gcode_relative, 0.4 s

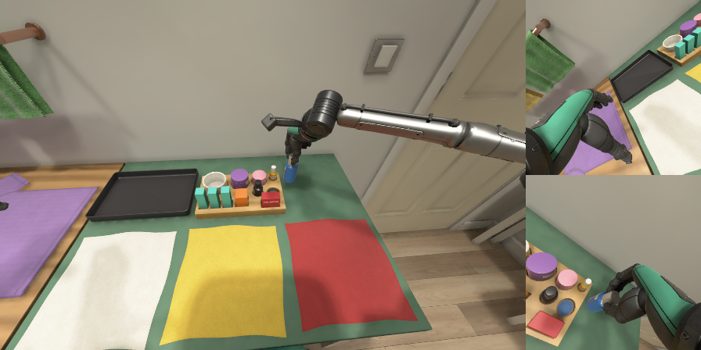R 583 -138 923, 1 0 -100, 100 0 1, 18, tips 16 29 124, 24 60 125, 7 62 126, -10 43 56, -22 41 51. L 330 432 1009, -1 1 -100, -100 0 1, 96, tips 15 12 123, 21 -106 124, 4 -106 125, -13 -107 122, -28 -104 102. Base. Head -5 36. Camera 149 -8 1283, 71 -7 -70, -9 -100 1

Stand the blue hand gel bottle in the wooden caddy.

T1 G91 G1 X-20.2 Y40.9 Z-3.0 A-0.1 B-0.6 C0.0 S2.6
